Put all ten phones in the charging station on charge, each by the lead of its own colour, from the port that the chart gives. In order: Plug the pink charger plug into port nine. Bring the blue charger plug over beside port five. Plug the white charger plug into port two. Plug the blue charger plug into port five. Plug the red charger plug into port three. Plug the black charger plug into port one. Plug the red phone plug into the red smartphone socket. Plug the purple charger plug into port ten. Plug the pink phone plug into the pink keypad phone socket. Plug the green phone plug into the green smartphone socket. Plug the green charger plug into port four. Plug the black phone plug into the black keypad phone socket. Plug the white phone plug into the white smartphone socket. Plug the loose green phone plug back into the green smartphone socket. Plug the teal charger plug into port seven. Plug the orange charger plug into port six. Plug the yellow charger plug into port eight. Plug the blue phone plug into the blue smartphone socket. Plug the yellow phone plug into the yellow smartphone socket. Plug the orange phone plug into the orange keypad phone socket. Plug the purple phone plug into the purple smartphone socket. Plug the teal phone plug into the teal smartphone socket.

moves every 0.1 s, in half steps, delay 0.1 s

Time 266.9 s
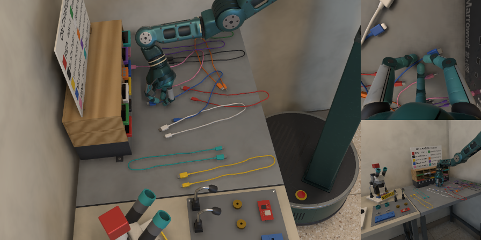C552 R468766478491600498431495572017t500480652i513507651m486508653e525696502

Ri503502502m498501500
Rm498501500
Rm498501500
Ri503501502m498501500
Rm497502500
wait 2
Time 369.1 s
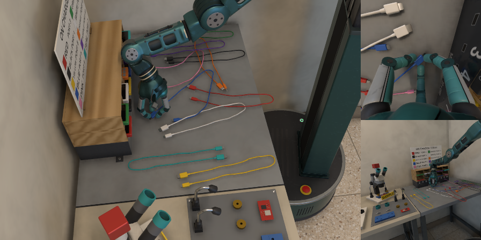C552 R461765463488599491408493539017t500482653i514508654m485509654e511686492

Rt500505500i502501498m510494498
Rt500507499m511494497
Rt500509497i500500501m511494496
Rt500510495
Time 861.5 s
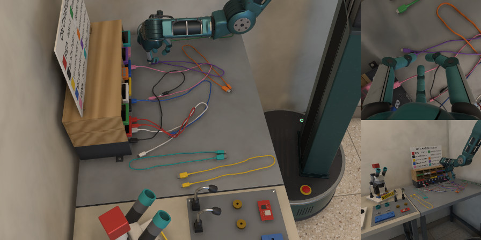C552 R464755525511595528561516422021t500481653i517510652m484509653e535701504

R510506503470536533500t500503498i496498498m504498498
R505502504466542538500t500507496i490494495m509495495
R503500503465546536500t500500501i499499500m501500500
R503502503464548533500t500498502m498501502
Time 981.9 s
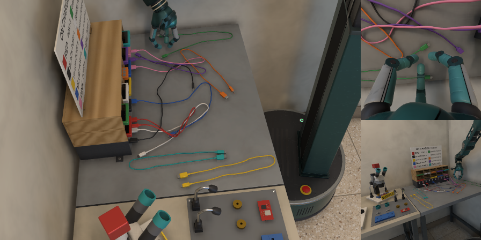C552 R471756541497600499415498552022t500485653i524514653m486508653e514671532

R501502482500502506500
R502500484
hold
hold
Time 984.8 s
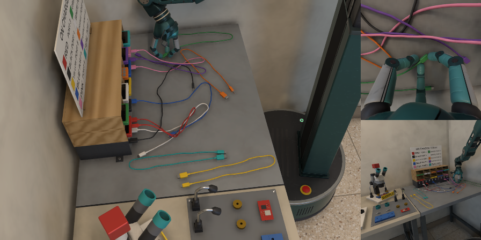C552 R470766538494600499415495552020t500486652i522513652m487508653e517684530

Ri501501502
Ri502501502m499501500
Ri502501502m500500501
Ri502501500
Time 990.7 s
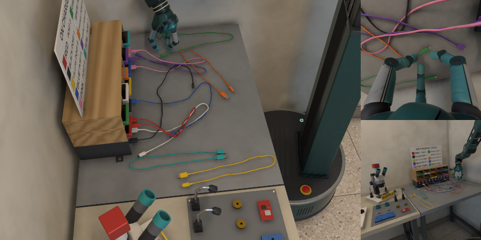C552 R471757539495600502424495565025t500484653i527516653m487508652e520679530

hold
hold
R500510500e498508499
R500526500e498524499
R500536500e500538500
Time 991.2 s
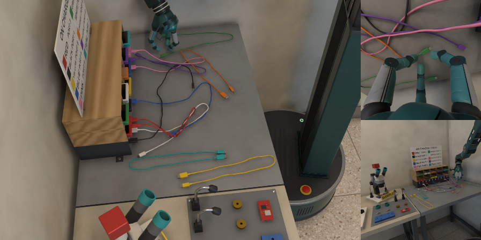C552 R471761539495600501424495565025t500484653i527516653m487508652e519681530

R498534501e500538500
R500520500e500524500
R500506500e500506500
Re500498500
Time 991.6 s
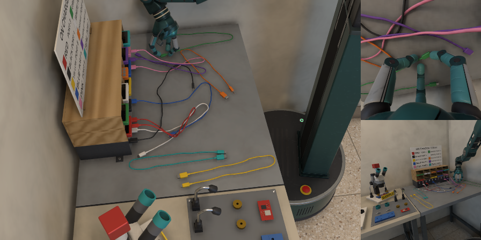C552 R471765539495600501424495565025t500484653i527516653m487508652e520686530

hold
hold
R500506500
R501510498
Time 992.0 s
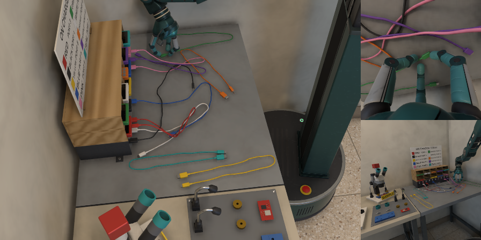C552 R471765539495600501424495565025t500484653i527516653m487508652e519686530

R499508498
R501508498
R502508501
R502508501
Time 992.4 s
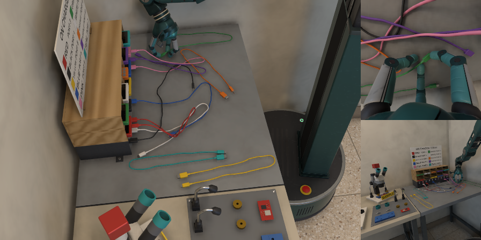C552 R470766539495600501424495565025t500484652i527516652m487508652e519685530

Ri499499501
hold
R502508501
hold
Ri499499502
Rt500500501
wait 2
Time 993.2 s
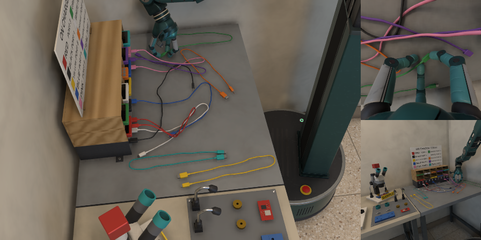C552 R470766539494600501424495565025t500485653i527516654m487508652e518684530

Ri499500500
Rt500499500i499500501
hold
R502508501t500498499
R499506502
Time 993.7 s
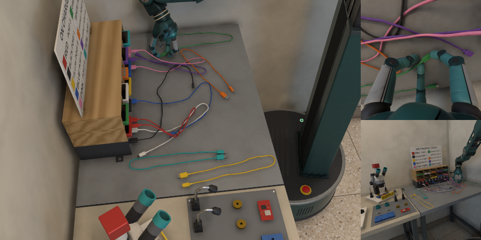C552 R470766539495600501424495565025t500484652i528516654m487508652e518684530

Rt500497500i499500501
Rt500500501
Rt500501501
Rt500502501
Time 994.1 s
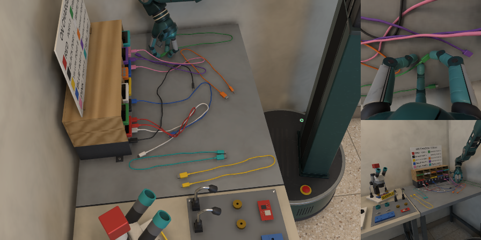C552 R470766539495600501424495565025t500484653i527516655m487508652e517683530

Rt500503500
Rt500503500
R502506501
Ri500500501
Rt500498499
Rt500503499m504497500
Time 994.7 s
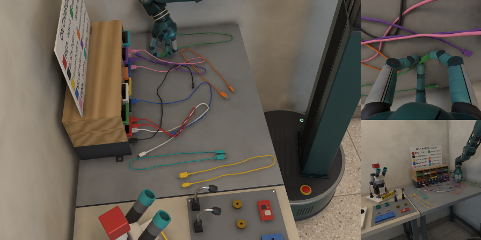C552 R470766539494600501424495565023t500486652i526515655m487508652e518684530

Rt500506500i500500501m505497500
Rm506497499
Rm505497498
Rt500503500m507496498
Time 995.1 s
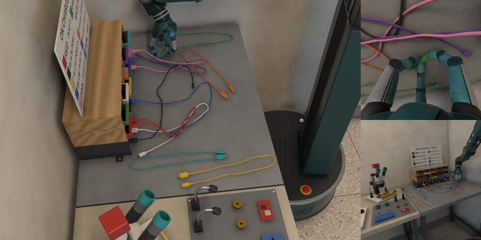C552 R470766539494600501424495565017t500490653i526515655m491505653e518684530

Rt500504499m507496497
Rt500505498m508495496
Rt500506497m509495495
Rt500507496m510494494
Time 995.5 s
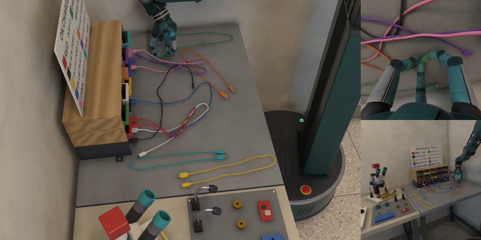C552 R470766539494600501424495565016t500491653i527515655m492505653e518684530

Rt500507496
hold
hold
R502502501
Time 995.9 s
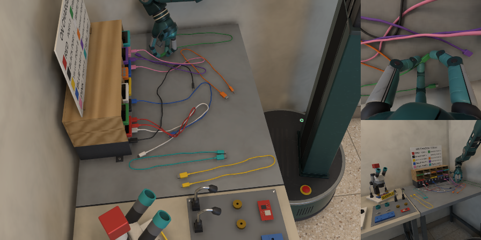C552 R470766539494600501424495565015t500492652i527515655m492504652e518684530

R502496501
R502492501t500500501m502499499
R502488501m504498497
Rt500501500m506497497
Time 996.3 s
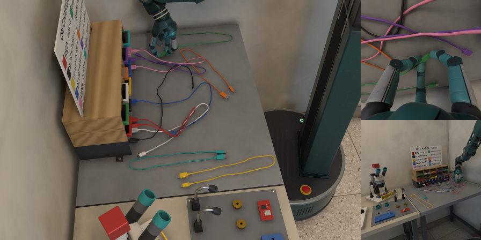C552 R470764539495600501424495565017t500490654i527516656m492504652e519685530

Rt500503498m508496496
R500500500t500504496i500500501m508495496
Rt500506495m508496496
hold
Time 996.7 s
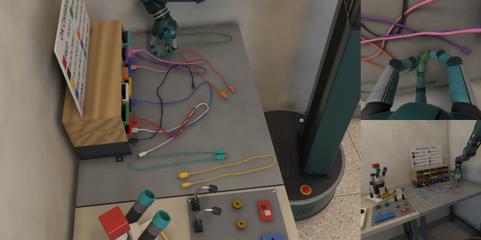C552 R470764539495600501424495565012t500492651i528516657m498501650e519685530

Rt500500501m497502501
hold
hold
hold
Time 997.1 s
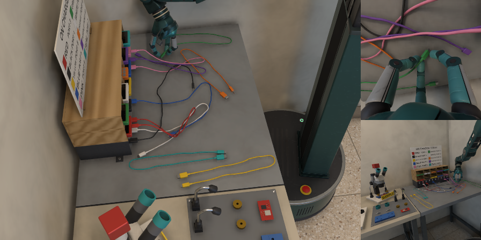C552 R470764539495600501424495565015t500490653i527516657m495503651e519685530

hold
hold
R500502500
R500504500
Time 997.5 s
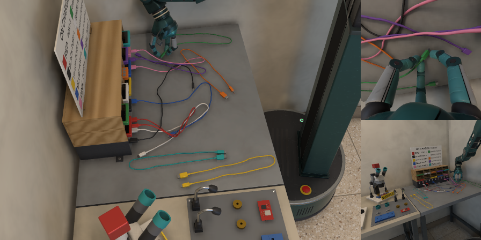C552 R470764539495600501424495565015t500490653i527516657m494503651e519685530

R500504500
hold
hold
hold
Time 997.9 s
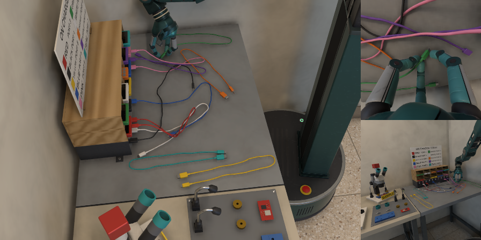C552 R470765539495600502424495565015t500490653i527516657m494503651e519685530

Rt500494500i505503499m494503501
hold
Ri503502498m494504501
Ri500500498m496503501
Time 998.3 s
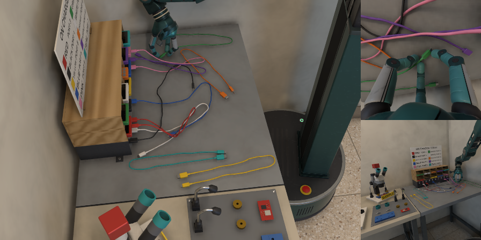C552 R470765539495600501424495565026t500485653i531518656m489506652e519685530

Ri498499498
Ri497498498
Ri497498498
hold
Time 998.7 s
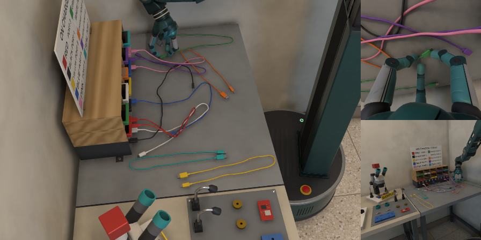C552 R470765539495600501424495565026t500484653i528516653m487508652e519685530

hold
Ri498499500
hold
hold
Ri498499500
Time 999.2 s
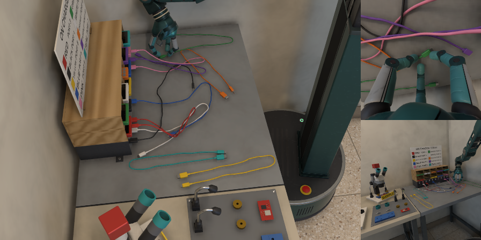C552 R470765539495600501424495565024t500484653i526515653m487508652e519685530

hold
hold
Ri501500500
hold
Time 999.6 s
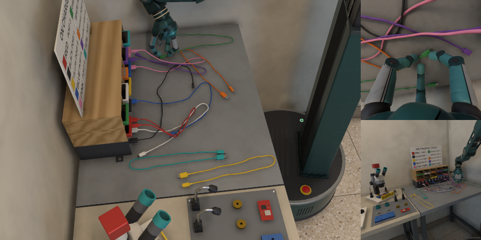C552 R470765539495600501424495565023t500484653i525514653m487508652e519685530

hold
R492502498497494495500
R491498493492490492500
R496496493
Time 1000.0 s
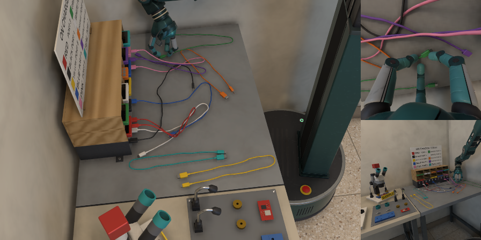C552 R469764538499600498421500562024t500484653i525515652m487508652e512676532

R501498496
hold
hold
hold
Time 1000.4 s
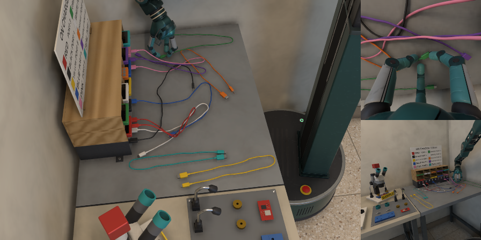C552 R470764538499600498421501562024t500484653i525515652m487508652e510674532

hold
hold
Re509518498
Re518534495
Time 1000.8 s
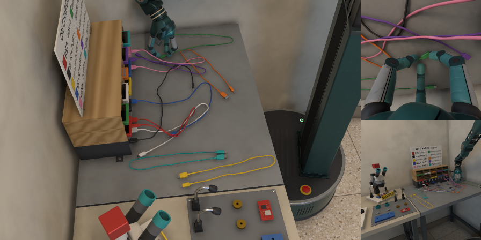C552 R469764538499600498421501562024t500484653i525515652m487508652e511675532

Re518540495
Re514536496
Re511530497
hold
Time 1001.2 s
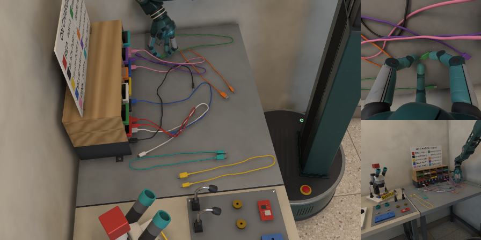C552 R469764538499600498421500562024t500484653i525515652m487508652e514682531

hold
hold
R500500500500508500500
R500502500499514502500
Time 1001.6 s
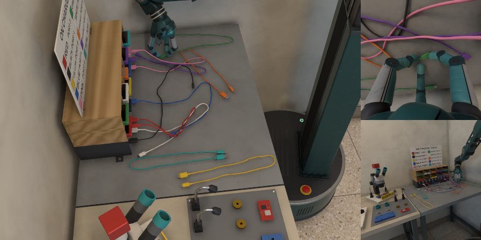C552 R469764538499600498423501563024t500484653i525515652m487508652e515683531

R500504500499510502500
R500508500
R500508500
R500506500
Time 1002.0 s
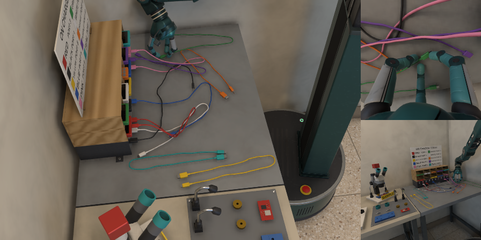C552 R469765538498600498425500567024t500484653i525515652m487508652e515683531

R502506501e499502502
R502508501e499502502
Ri499500501
hold
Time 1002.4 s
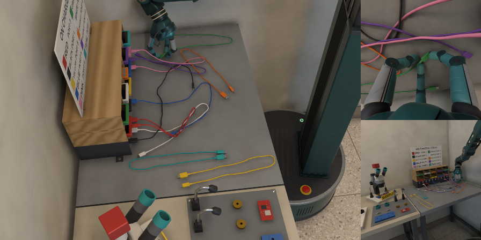C552 R469766538497600497425500566024t500484653i526515652m487508652e515684531

hold
Ri499499501
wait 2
Ri499499501
hold
Ri500500501
R504504499
hold
R504504499i501501500
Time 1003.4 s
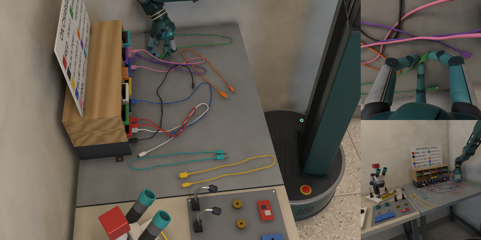C552 R469766538497600497425500566023t500484653i525514653m487508652e515684531

hold
Ri501501499
R504502501
hold
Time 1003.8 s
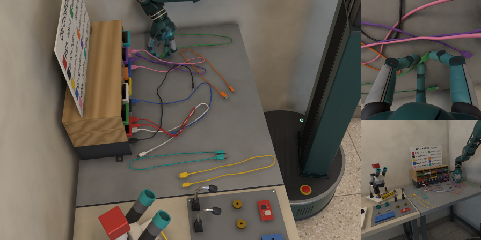C552 R469766538497600498425500567024t500484653i526515652m487508652e516684531

Ri499500501
hold
Ri497498501
Ri496498501
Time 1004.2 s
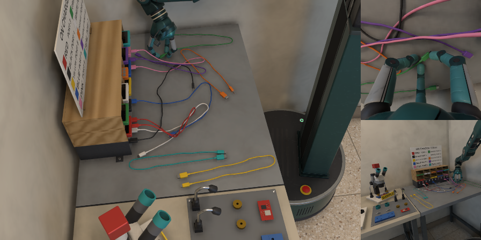C552 R469766538498600498425500567024t500484653i526515652m487508652e516684531

hold
hold
hold
R502506499i499499499
